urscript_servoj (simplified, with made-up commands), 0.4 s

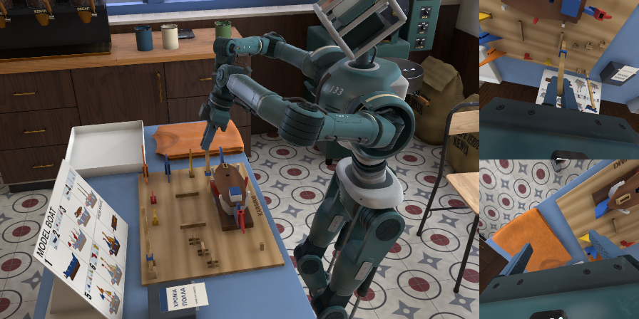R joints 94 67 -79 114 -82 102 -117, 400 -302 1115, 1 1 -100, 26 97 1, 110. L joints 111 29 -95 100 -92 86 -107, 508 90 1165, 37 2 -93, -5 100 0, 9. Torso joints 464. Base. Camera 591 1295 1809, -13 -86 -50, -99 16 -1
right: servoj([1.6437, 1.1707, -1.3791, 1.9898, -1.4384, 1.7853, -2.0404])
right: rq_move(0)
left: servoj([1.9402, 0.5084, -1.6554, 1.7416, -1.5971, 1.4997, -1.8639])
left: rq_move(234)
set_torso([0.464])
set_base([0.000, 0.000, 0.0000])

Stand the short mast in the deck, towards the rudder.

right: servoj([1.6439, 1.1689, -1.3792, 1.9884, -1.4384, 1.7858, -2.0398])
left: servoj([1.9793, 0.4061, -1.6082, 1.8854, -1.5465, 1.5520, -1.6205])
left: rq_move(255)
set_base([0.000, 0.000, 0.0001])
